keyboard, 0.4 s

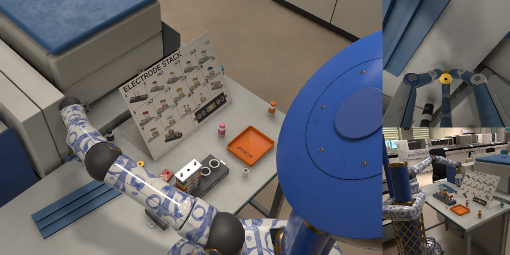R -365 1224 889, 0 100 0, -74 0 68, 21, tips 0 -19 146, 15 9 146, -16 9 146. Base. Camera 2111, 0 77 64, 100 0 0

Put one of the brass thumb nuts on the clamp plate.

> d72 r54 s31 q26 x15
